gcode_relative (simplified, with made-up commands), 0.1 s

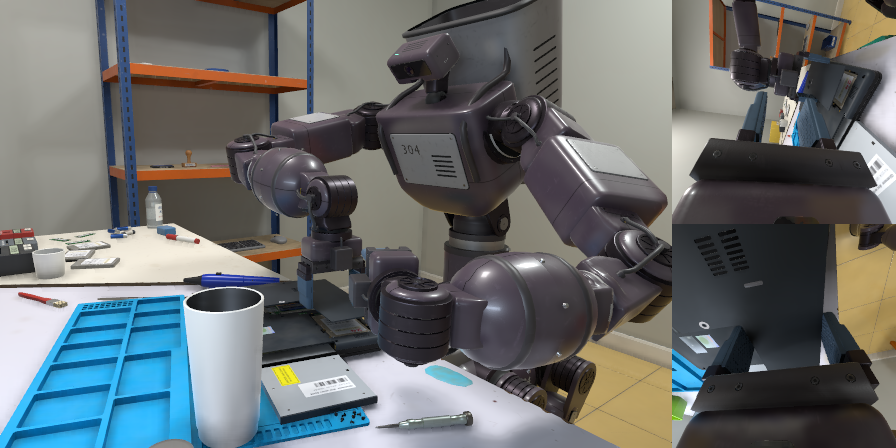R 577 120 65, 0 1 -100, -99 17 0, 85. L 626 293 156, -47 -89 0, 1 0 -100, 40. Camera 1036 766 334, -58 -80 -18, -81 58 1

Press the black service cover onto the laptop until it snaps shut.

T1 G91 G1 X-0.1 Y0.3 Z-4.2 A0.0 B-0.1 C-0.6 S82.2
T2 G91 G1 X0.2 Y0.4 Z0.2
